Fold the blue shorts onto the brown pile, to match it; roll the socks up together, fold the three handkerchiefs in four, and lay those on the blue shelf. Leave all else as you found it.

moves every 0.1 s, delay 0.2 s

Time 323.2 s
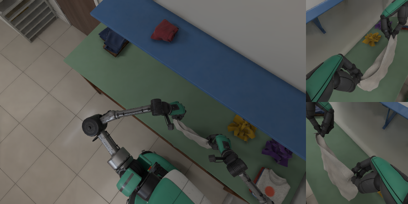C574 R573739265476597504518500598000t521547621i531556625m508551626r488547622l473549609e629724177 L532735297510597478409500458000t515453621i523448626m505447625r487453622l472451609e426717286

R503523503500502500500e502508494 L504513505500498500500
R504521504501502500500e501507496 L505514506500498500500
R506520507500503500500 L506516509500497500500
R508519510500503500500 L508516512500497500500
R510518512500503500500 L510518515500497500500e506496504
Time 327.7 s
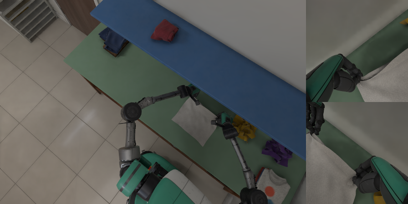C574 R605789304485599507545500589000t519548621i521560627m505549626r488547622l473549609e621744196 L568787345511599487424500434000t515453621i523447626m505447625r487453622l472451609e469720302

R491492488499493498500e505493493 L489490485502507501500
R491495488499493499500 L488492484502507502500
R491496488499493499500 L488493484501507501500
R490497487499493499500 L488494483501507501500
R490497486500492498500 L488496482501508501500
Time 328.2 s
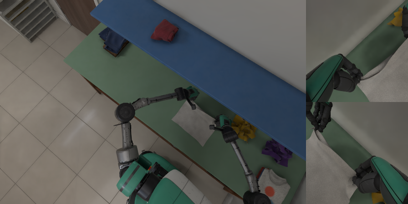C574 R600785299488599504535500594000t519548621i521560627m505548625r488547622l473549609e623741192 L563782338508599490418501443000t515453621i523447626m505447625r487453622l472451609e462717301

R490498486500492498500 L488497482501508501500
R490498486499493499500 L488498482501508501500
R490499487499493499500m500488493 L488499482501507501500
R490501487499493498500 L488501482502507502500
R489502487500493498500 L488503482502507502500
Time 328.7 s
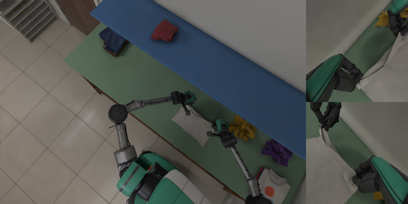C574 R595784292490599502523500597000t519548621i521560627m505548625r488547622l473549609e625741188 L557780329506599491411501454000t515452620i523447626m505447625r487453622l472451609e453717300

R489502487500493498500t502529482 L488504483502507501500e487500496
R490503487500494498500i499472487 L488505483502507501500
R491504487499494498500 L488505483502507501500
R490504487499493498500e502498494 L488506483502506501500
R490505487499493498500e502497494 L488507483502506501500
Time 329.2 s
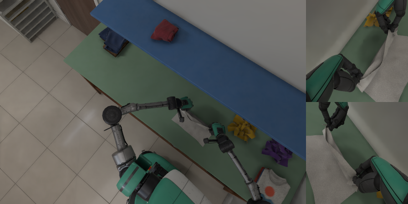C574 R590785286494600501511500599000t518549621i521560627m504546625r488547622l473549609e627741184 L551782320503600495406501466000t515452620i523447626m505446625r487453622l472451609e446718298

R491506488500494497500 L489510483502506501500
R491508488500494497500 L490512484503507501500
R493510490500495498500 L493514488503506501500
R495511493500496498500 L495515492502504501500m500512494
R497513496 L497517495
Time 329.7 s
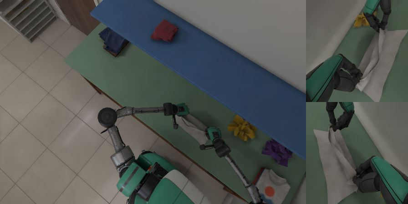C574 R585789279499600500500500600000t518549621i520560627m504546625r488547622l473549609e628741181 L545787312501600499403501476000t515452620i523448626m505446625r487453622l472451609e440720295

R499513498 L498516497
R500511499 L499513499e500508501
R500509499 L500510500
L500506500
R500502500
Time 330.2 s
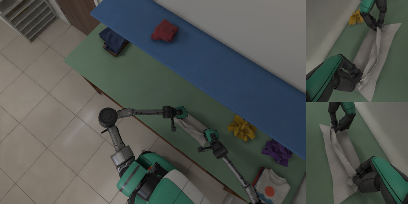C574 R584795278500600500497500600000t518549621i520560627m504546625r488547622l473549609e627744180 L544795310500600500402500478000t515452620i523448626m505446625r487453622l472451609e439723296

hold
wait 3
R501496500501500500500 L500495501500500499500
R502492501502501501500 L501489503500499497500
R504487503504503501500 L502483505501497496500
R505484504506504502500 L503480507501496495500
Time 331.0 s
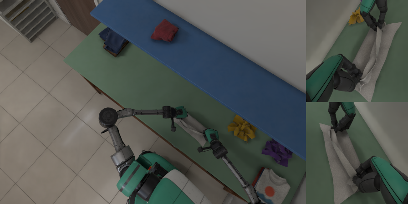C574 R584795278500600501498499600000t518549621i520561627m504546625r488547622l473549609e628744179 L544794311502600500403502478000t515452620i523448626m505446625r487453622l472451609e439724295

R506483505506504502500 L504480508500496494500
R506486506506504502500 L505482510500496494500
R507488508507504501500 L506485511500496494500
R507491508507505501500 L507488511501495493500
R508492509508505501500e501500495 L508490512502495491500
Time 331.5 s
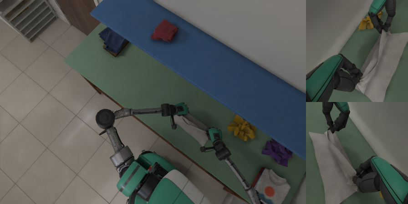C574 R587788281497599511504489599000t518549621i520561627m504546625r488547622l473549609e628744177 L547786315511599501405511472000t515452620i523447626m505446625r487453622l472451609e436724294

R509494509509506501500e501502495 L509492513502494490500
R510494511510506501500e500505496 L509493515502494490500
R510496512510507501500e499508497 L510495517502493490500
R510496513511507500500 L511495518502493490500
R510498513511506500500i499471487 L512497517503493490500
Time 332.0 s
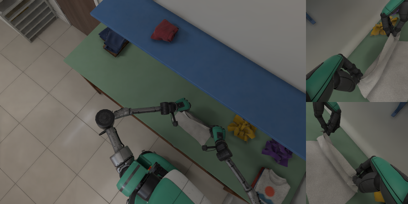C574 R592784287498597526514475596000t518549621i520561627m504546625r488547622l473549609e628745175 L552781322526596505411526463000t515452620i523448626m505446625r487453622l472451609e436725294

R510501513511506500500 L512500517504494490500
R511503514511505499500 L512504517504495490500
R511507516512505498500 L512508517505495489500
R512509516512505497500 L511510517506495489500
R508509512512505497500 L509511514506495489500
